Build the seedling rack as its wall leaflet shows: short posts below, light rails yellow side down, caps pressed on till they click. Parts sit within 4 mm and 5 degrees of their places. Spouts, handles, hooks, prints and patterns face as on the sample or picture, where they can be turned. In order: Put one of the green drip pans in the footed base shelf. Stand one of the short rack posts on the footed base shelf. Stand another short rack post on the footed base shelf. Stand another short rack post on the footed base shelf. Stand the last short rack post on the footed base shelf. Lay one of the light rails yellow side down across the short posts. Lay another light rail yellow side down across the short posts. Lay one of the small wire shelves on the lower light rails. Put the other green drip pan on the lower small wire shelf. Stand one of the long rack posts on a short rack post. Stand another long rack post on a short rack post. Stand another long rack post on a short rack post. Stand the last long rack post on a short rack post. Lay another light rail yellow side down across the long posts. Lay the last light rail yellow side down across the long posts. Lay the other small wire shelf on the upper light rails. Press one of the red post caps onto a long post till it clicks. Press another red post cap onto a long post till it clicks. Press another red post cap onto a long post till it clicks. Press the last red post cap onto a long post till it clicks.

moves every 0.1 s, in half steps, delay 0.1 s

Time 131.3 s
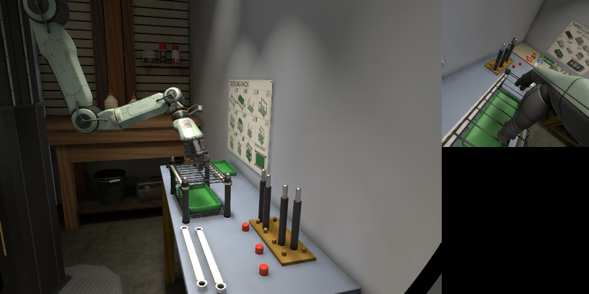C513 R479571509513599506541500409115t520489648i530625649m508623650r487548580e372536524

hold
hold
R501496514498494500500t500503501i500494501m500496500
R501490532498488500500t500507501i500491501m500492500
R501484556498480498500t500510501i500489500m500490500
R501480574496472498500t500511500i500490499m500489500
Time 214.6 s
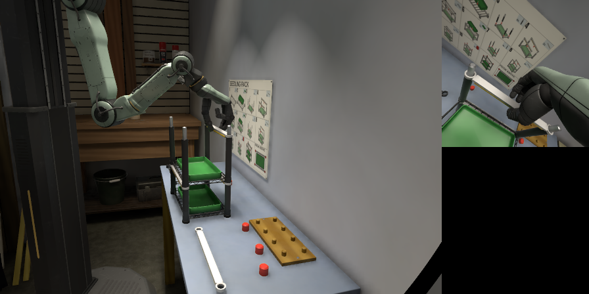C513 R497540516503600502594496535025t519534648i531578650m507578650r487549577e397528515

R500496500t500499500i500501500m501501499
R500482500r500500501
R500464498
R500446490m500501500
R497434480
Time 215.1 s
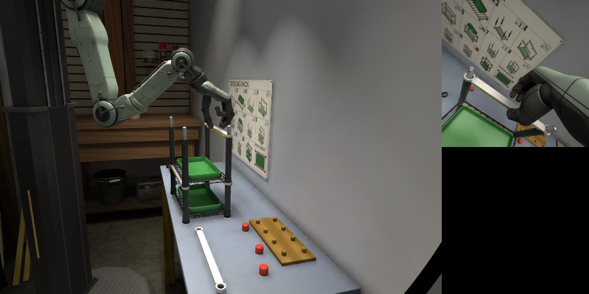C513 R497536516503600502594496535026t519533648i531579650m508579649r487549579e399528514

R492438464
R490452448500502500500
R489470428
R486488415
R486508405500502502500
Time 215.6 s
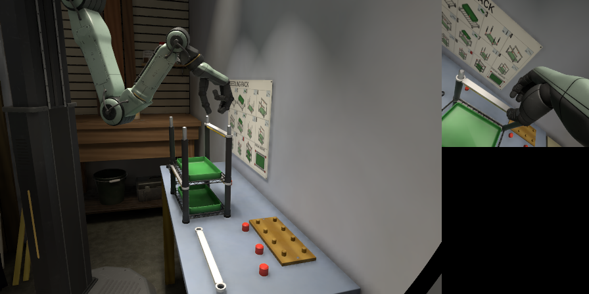C513 R495522504504600502594496534027t519533648i531579650m508579649r487549580e408525508

R487524398
R491542402498504500500
R494556408
R496566418
R500572424498502500500
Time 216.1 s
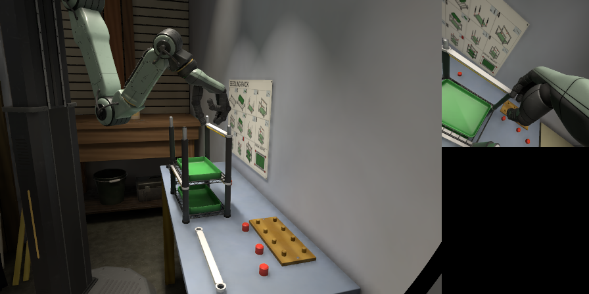C513 R492530477504600502595496532027t519533648i531579650m508579649r487549580e406525501

R501580430
R501584434498504500500
R501588438
R501590440
R501590442498502500500
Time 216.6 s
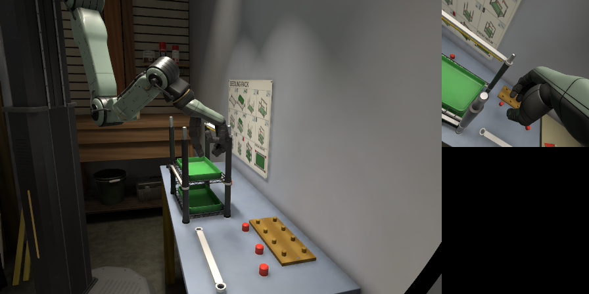C513 R492552458503600502595496530027t519533648i531579650m508579649r487549580e403525497

R501590444
R502592446498502500500
R502594448
R500592448496502498500
R502588450496502498500
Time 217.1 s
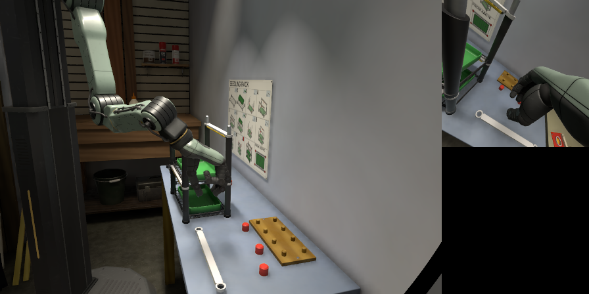C513 R492577442503600503596497529027t519533648i531579650m508579649r487549580e405523491

R502582456498502500500
R502576458498502500500
R501560468
R501540480
R502520490
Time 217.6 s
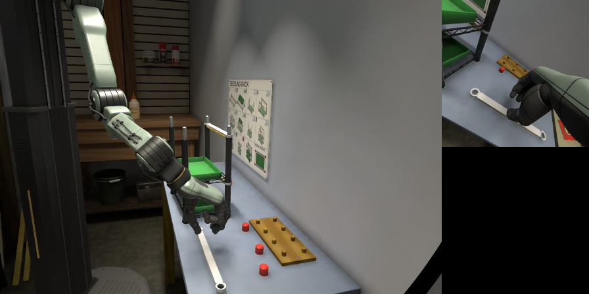C513 R492598430503600502596496528027t519533648i531579650m508579649r487549580e411517480

R500506496498502500500
R500500500
hold
hold
hold
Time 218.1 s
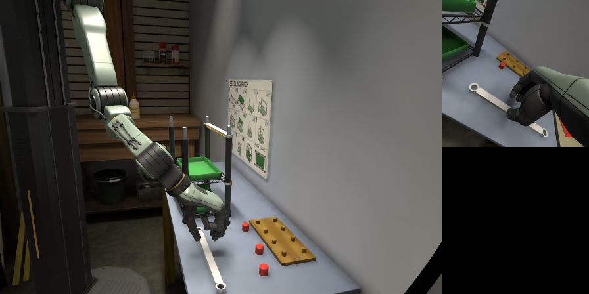C513 R492601429503600501596497527027t519533648i531579650m508579649r487549580e412516478

hold
R500512502
R502524504
R502534502
R500536500
R500532500
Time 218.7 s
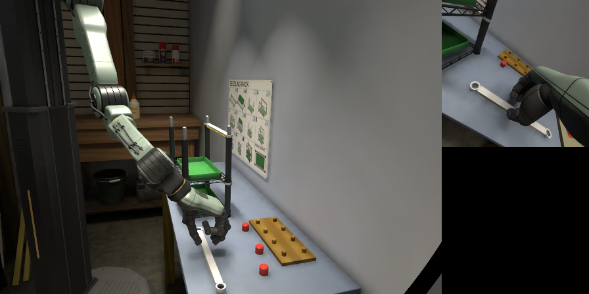C513 R492606429503600501596497527027t519533648i531579650m508579649r487549580e414515477

R500522500
R498512502
R500502500
hold
hold
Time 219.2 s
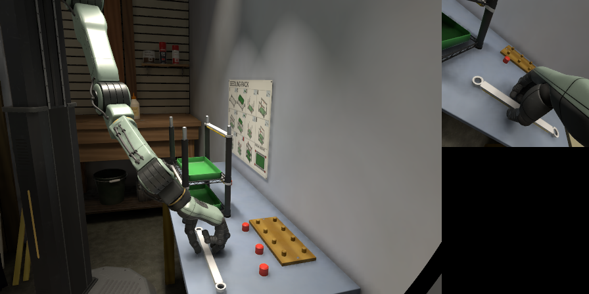C513 R492611429503600501596497527027t519533648i531579650m508579649r487549580e416512474

Rt500501500i500499500m500499500
Rt500504500i500496500m500496500
hold
Rt500504500i500496500m500496500
Rt500503500i500496500m500496500
Rt500503500i500496500m500496500
Rt500499500i500498500m500496500
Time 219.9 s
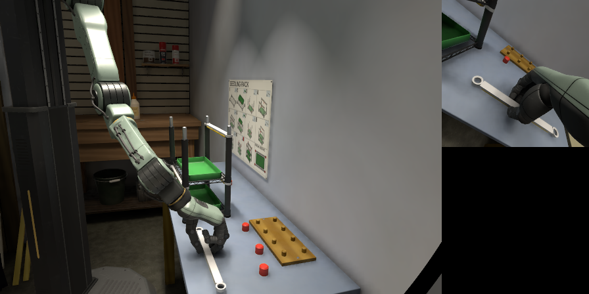C513 R492611429503600501596497527018t519537648i531574650m508575649r487549580e416512474

Rt501505498i500498499m500499499
Rt502517495i499494498m499495497r500500497
Rt503527491i498489496m499490495r500500496
Rt503527490i498487495m499488494
Ri498486495r500500497
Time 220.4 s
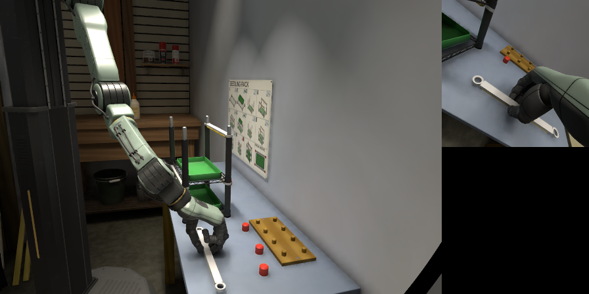C513 R492611429503600501596497527013t520540648i531573650m508573649r487549577e416512474

Rm499487494r500500497
Rr500500497
Rm500487495r500501497
R500498500r500501497
R500486500
R500472502r500501497
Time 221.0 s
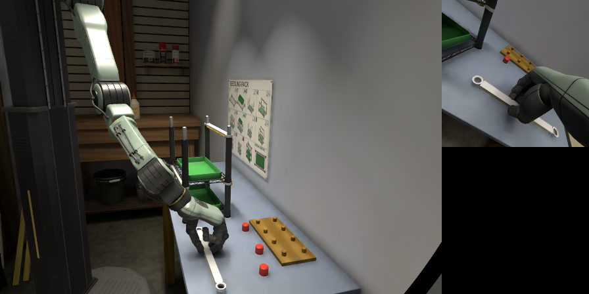C513 R492611429503600501596497527013t520540648i531572650m509573649r487550572e416512474

R500452502500498500500
R498434504
R500422508r500501498
R501420514
R501414522500498500500
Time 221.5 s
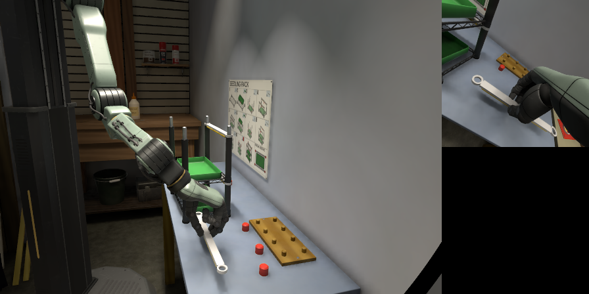C513 R492596430503600501596497528013t520540648i531572650m509573649r487551568e410518481

R504406534
R504402542
R502402548502498500500
R502406554
R503410560
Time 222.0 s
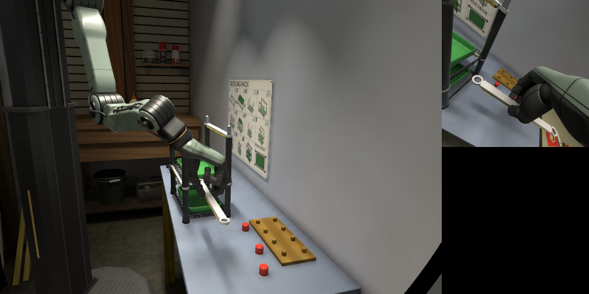C513 R493571439504600500596496529013t520540648i531572650m509573649r486551567e406522489

R501414564502498502500
R501416568
R501420572502496500500
R498422576
R496426580
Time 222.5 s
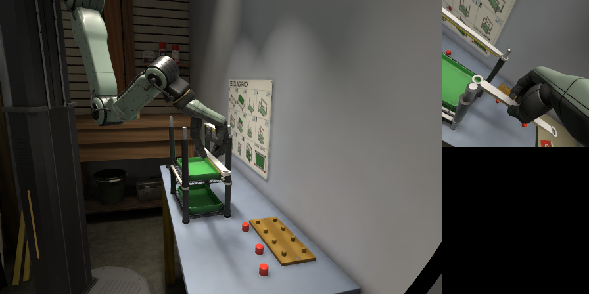C513 R493547457504600500595496530013t520541648i531572650m509573649r487551567e405524496

R494432584500498502500
R492438588
R488446593502498500500
R486454593502496500500
R486462587
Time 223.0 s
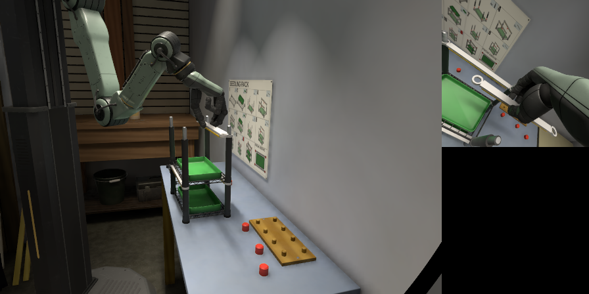C513 R490529480504600499595497531013t520541648i531572650m509573649r487551567e404526503

R489472573
R494480552
R497490530
R499496512502498500500
hold
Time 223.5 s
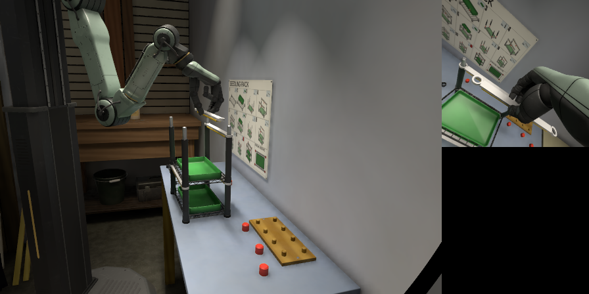C513 R488522497504600500594497533013t520541648i531572650m509573650r487551567e403527508

hold
B499500500
B492500500
B479500501
Rt503525491m498486493 B465500501
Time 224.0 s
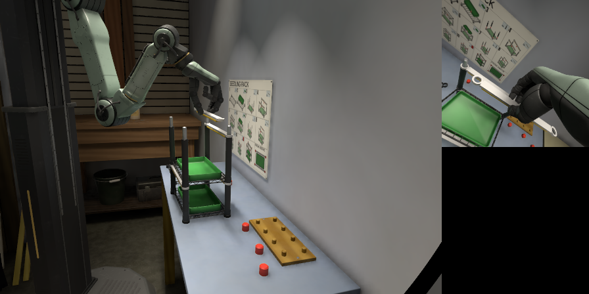C513 R487523497503600500594497533013t520541648i531572650m509573650r487551567e402526508

B456500500
B453500500
B455500500
B463500500
B475500500
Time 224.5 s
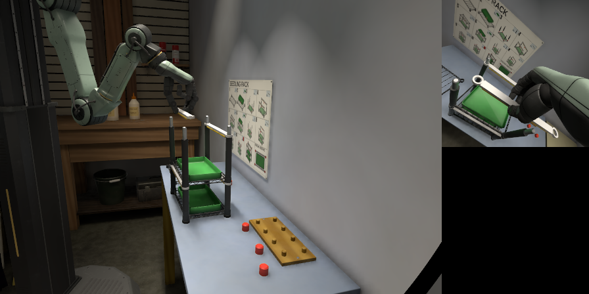C513 R463522500504600500594496533013t520540648i531572649m508572649r487551567e380527510

hold
hold
hold
hold
hold
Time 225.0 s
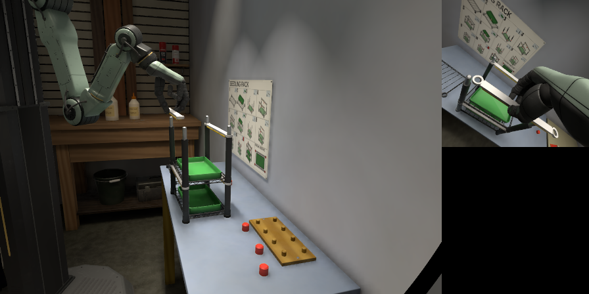C513 R458522500504600500594496533013t520540648i531572649m508572649r487551567e373527511

hold
hold
hold
hold
R502502510
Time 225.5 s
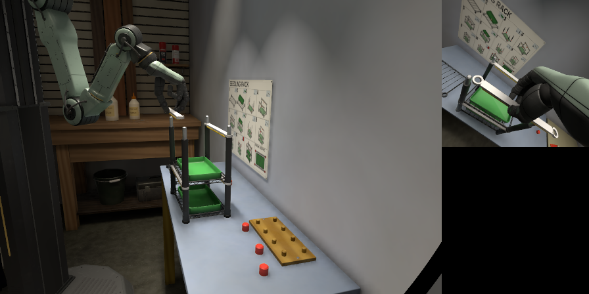C513 R458522500504600500594496533013t520540648i531572649m508572649r487551567e374527510

R503502520
R507504530
R510506536500502500500
R509506530
R507504522502500500500
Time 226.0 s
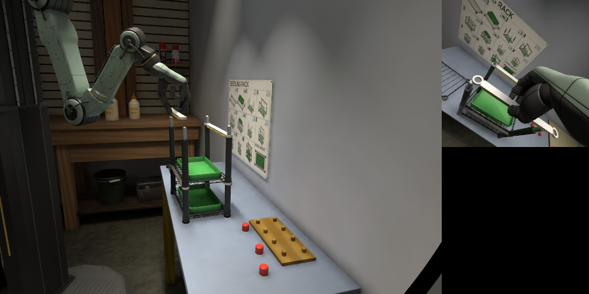C513 R459523505503600500594497533013t520540648i531572649m508572649r487551567e373527513

hold
R500500502
hold
hold
hold
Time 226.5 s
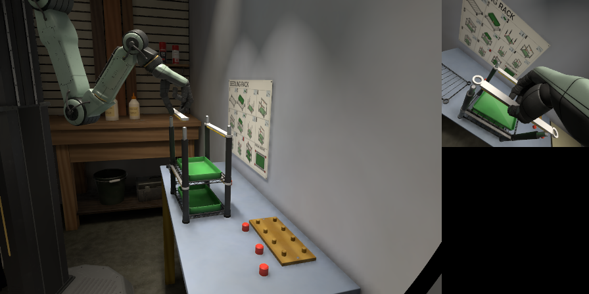C513 R460524509503600501594496533013t520540648i531572649m508572649r487551567e373527514

hold
hold
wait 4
R496514500498500500500
R494528500498498500500t502525490i497486495m500487494
R494532500498498502500
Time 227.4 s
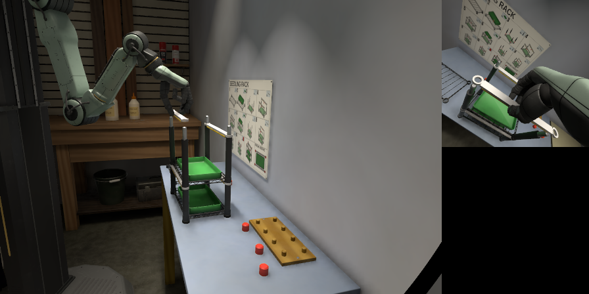C513 R460526509503600501594497533013t520540648i531572649m508572649r487551567e372527514

R498528500
R500528500
R500528500
R500528500
R500528500
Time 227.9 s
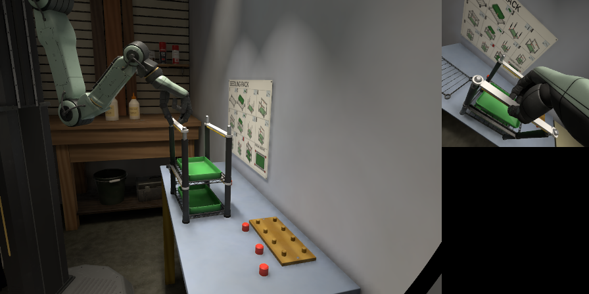C513 R460534509502600500594498534013t520540648i530572649m509572649r487551567e366528516

R498526500
R500522500
R500514500
hold
hold
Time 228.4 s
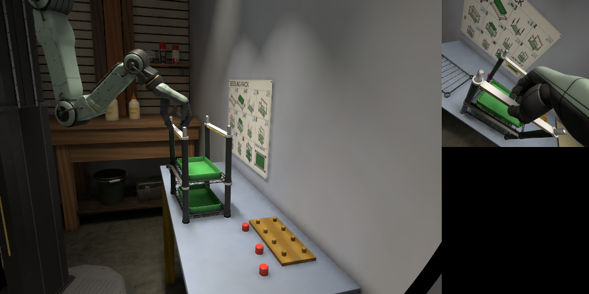C513 R460540509502600500594498533013t520540648i530572649m509572649r487551567e362529517

hold
Rt501519494i499490497m499490496
Rt500507498i500496499m500497499
Rt500499500i500501500m500501500
hold
Ri499501500m500501500
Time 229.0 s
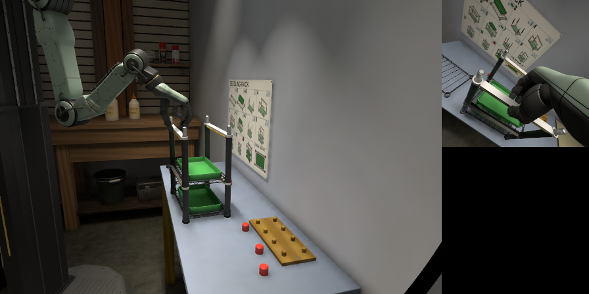C513 R459540509503600500594498533016t520538648i531573650m509573649r486551567e362529517

Rt500500499i500501500m500501500
Rt500498500i500503500m500503500
Rt500497500
hold
Ri500501500m500501500r500498505
Ri500501500m499501500r500499506
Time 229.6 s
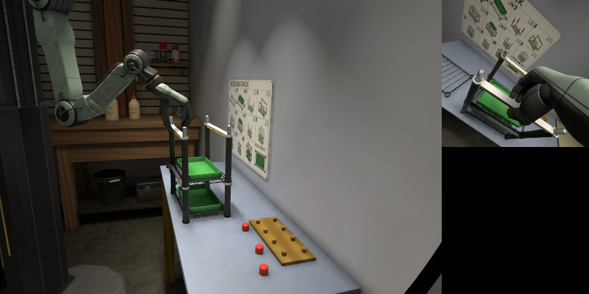C513 R459540509502600500594498533022t519536648i530577650m509577649r487551567e362529517

Rr500499508
Rr500499507
R502496500r500499506
R500484500i500501500r500499504
R500472500t500499500
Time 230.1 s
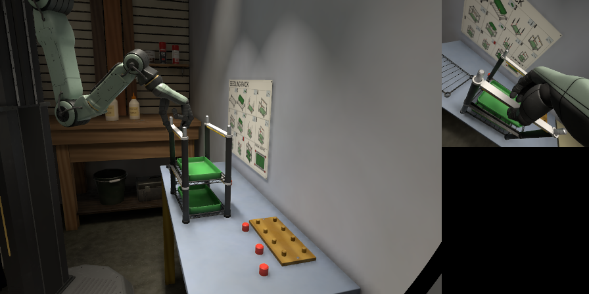C513 R460540509502600500594498533023t519535648i530577650m508577649r487549578e362529517

R500466500t500499500
R500468500t500499501
R500482500
R500494500m500501500
hold
